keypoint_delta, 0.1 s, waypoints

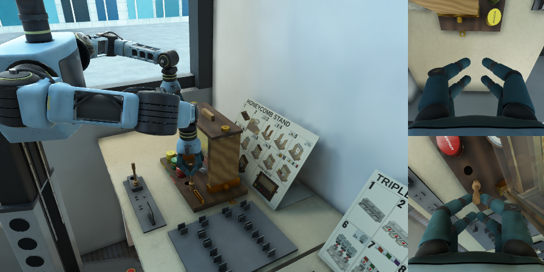R -51 591 834, 2 100 0, 100 -2 -6, 9, tips 18 -11 131, 19 13 131, -19 8 130, -19 -6 130. L -144 497 1163, 0 100 0, -89 0 -46, 19, tips 19 18 131, 19 -17 131, -19 -17 131, -19 18 131. Base. Camera 717, 0 48 88, 100 0 0

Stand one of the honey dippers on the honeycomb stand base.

R500512500508499500491499501t500504498i500494498m500498500r500502499 L500500500496500497504500501t500499500i500499500m500500500r500500500 B499501500
